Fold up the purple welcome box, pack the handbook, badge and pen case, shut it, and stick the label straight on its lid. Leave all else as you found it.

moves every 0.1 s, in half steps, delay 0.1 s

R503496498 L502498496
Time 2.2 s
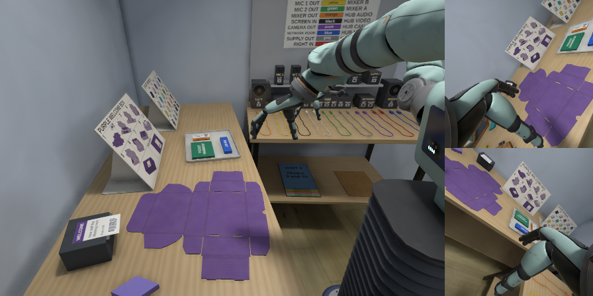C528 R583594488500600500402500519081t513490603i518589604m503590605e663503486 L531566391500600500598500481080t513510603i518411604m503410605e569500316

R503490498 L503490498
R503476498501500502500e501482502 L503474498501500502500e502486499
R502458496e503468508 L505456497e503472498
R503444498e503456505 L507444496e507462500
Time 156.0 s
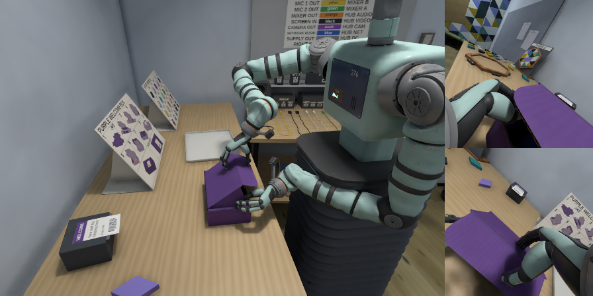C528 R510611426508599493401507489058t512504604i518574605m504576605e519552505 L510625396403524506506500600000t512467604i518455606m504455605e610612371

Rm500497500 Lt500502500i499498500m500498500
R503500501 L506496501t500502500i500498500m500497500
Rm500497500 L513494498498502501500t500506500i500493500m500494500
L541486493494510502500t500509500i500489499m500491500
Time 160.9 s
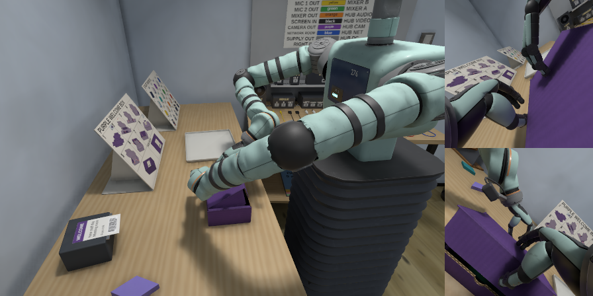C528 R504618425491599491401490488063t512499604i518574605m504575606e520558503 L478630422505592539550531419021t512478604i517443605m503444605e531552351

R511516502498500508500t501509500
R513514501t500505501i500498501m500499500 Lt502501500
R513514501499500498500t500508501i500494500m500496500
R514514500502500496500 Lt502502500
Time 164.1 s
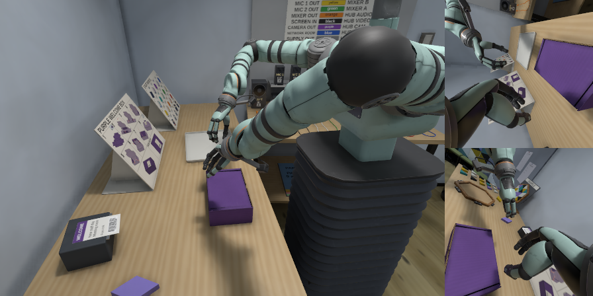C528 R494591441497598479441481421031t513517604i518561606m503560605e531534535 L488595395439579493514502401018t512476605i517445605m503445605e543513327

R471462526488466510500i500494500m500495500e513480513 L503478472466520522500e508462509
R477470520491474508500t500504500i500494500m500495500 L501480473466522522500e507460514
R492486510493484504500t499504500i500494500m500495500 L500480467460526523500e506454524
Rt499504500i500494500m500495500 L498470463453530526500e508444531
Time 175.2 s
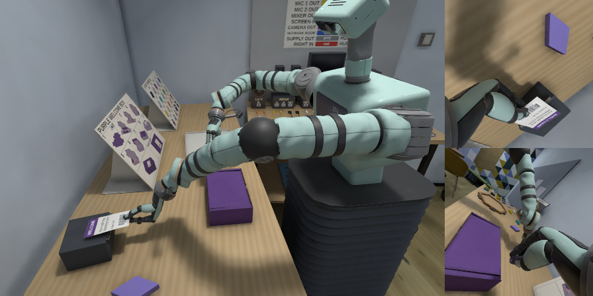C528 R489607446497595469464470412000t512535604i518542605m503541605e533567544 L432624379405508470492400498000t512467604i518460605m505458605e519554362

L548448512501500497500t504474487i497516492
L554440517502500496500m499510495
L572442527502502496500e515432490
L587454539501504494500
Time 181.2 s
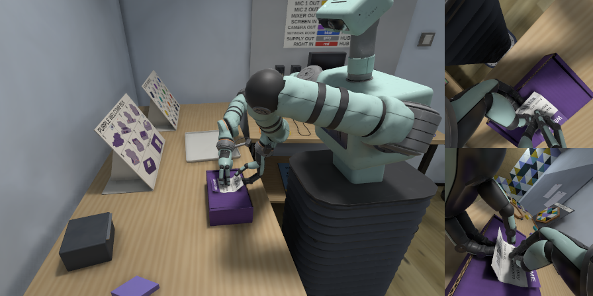C528 R500627422501596472477473406000t511539601i519539604m503542604e524585526 L512623424411544489456410494018t513477604i518443605m503450603e522535379

L507504496i500501500m502487503
L509504496m502486503
L511502495m502485503
Rm500500502 L514502496m502484503
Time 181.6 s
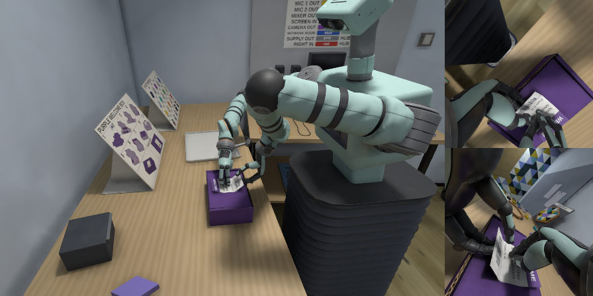C528 R500627422501596472477473406000t511539601i520540605m503542604e524585526 L513623424411544489456410493017t513477604i518445605m504449604e522535379

L512502497
L513502498m502484503
Rt500497500 L513502498
Rm499500502 L514500500m500484503
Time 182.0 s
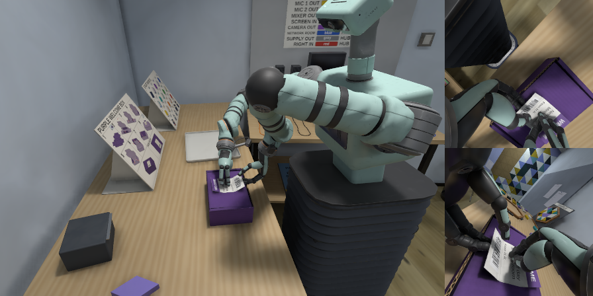C528 R500627422501596472477473406000t511539601i520540605m503542603e524585526 L515622424411544489456410494018t513477604i518444605m505447604e522534380

L514500500m499485503
L509500499m498491502
Lm499493502
Lm499495501
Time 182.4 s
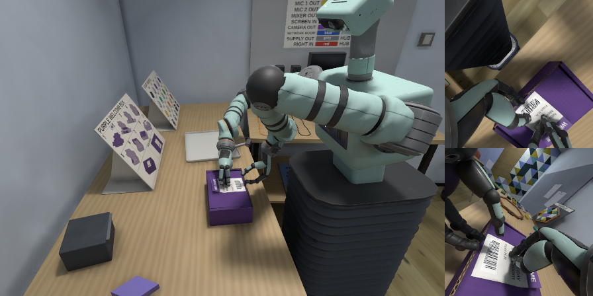C528 R500627422501596472477473406000t511537601i520540605m502542603e524585526 L517622424411544489456410494023t513477604i518444605m504438606e523534382

Lm499497501
Rt500499501m500500502 Lm499498501
R504510502 L501494497499498503500m499500501
R509508503 L501484494499494503500m499501501
R517506503 L500478486499484506500m500504500
R524508504m501499501 L499480472498472508500m500506498
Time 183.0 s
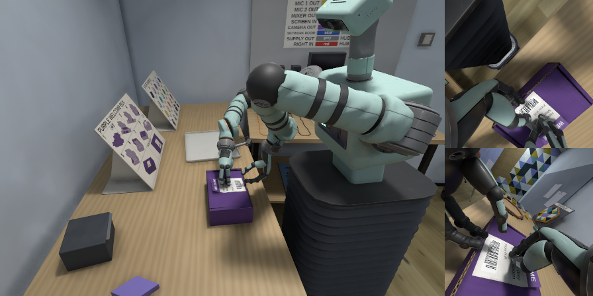C528 R501626422501596472477473406000t511537601i520541605m502543605e525585526 L517620422411542483459409492022t513477604i518444605m503439607e524531383

R531508504 L498478461497462514500m500505498
R537508502t501500500m501498500 L495472448493454519500
R539508501 L496466443490450521500
R537508502i499499499 L500462438486450523500m500501500
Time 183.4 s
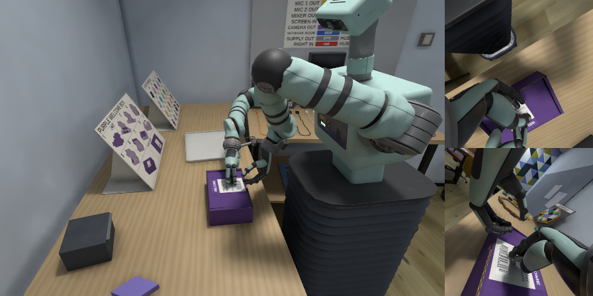C528 R508627423501596472477473406000t511537602i520541605m503542605e527586528 L516614411417529453475404485020t512477604i518444605m503444605e528523388

R528508503 L507460438484450523500e525466531
R520508501 L516458440481452522500e516476518
R503506498 L521458444480454520500e508490509
R480506494 L524460449480460518500e504494502
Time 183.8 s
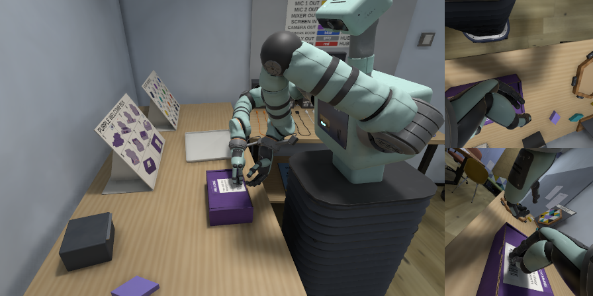C528 R511627423502596472477473406000t510536602i519538604m503541604e528587529 L519604397436508424495400493020t512477604i518444605m503444605e532517392

R458504494t501501500m500499501 L518472465485472510500e500500500
R446504494i501502501 L507488486493486504500e498504501
R443504494t501507498i500498499m500499500
R442504492t502517494i499492497m500497499
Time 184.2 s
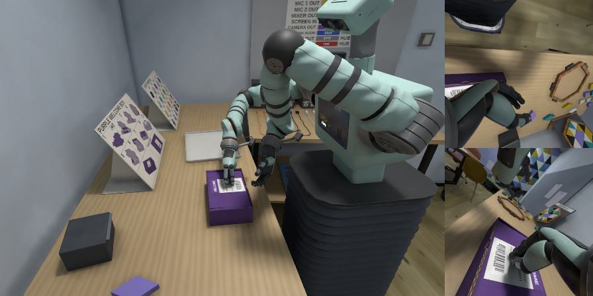C528 R503626422502596472477474406000t511535602i519539605m503539603e525585527 L522601393446500416501400499020t512477604i518444605m503444605e532517392

R446504494t504524489i497486493m501495498
R453504495i496488494m501495498
R466504496t503517491
R481502496i498486493
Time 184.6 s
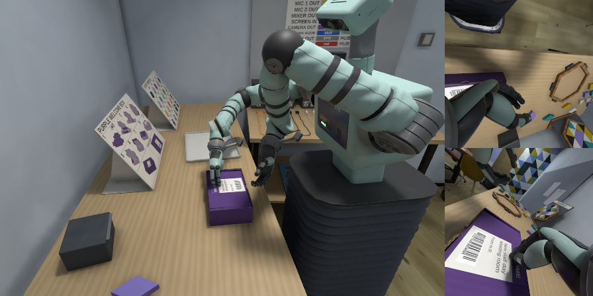C528 R492627421503596473477474406000t512544600i517539604m504534600e522583523 L522601393446500416501400499020t512477604i518444605m503444605e532517392

R490502499t504515492i499485492
hold
Rt503512494i500489495m500501502
Rt502504497i501494497m499504503
Rt500496500i502500500m499506505
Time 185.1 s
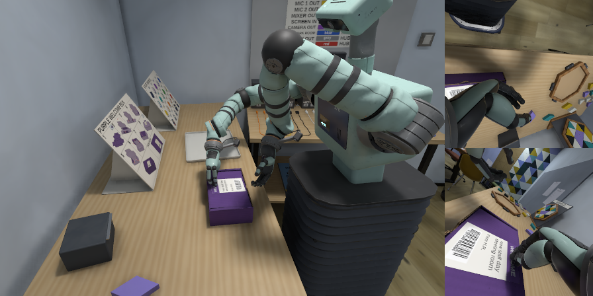C528 R490627421502596472477474406000t511544600i516539604m504533600e521583522 L522601393446500416501400499020t512477604i518444605m503444605e532517392

Rt500494501i503502501m498508506
Rt498494501
R502502499i501502501 L502498496
Rt497495501
